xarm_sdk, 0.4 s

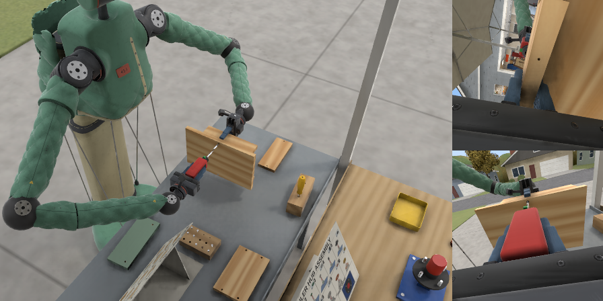R 579 -155 281, 0 100 0, 100 0 0, 42. L 580 45 279, 1 -100 0, -1 0 -100, 18. Base. Camera 1259 -1173 1612, -34 62 -71, 87 49 2
right.set_servo_cartesian([579.2, -154.8, 280.6, 68.9, -89.8, -158.8])
right.set_gripper_position(323)
left.set_servo_cartesian([580.5, 45.3, 279.1, -90.3, -0.4, -179.6])
left.set_gripper_position(136)
base.move(0.0, 0.0, 0.0)

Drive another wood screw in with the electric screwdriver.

right.set_servo_cartesian([577.7, -140.4, 283.1, -16.2, -89.4, -73.6])
right.set_gripper_position(247)
left.set_servo_cartesian([578.7, 34.3, 281.8, -89.6, 0.0, -179.8])
left.set_gripper_position(0)
base.move(0.0, -0.1, 0.0)
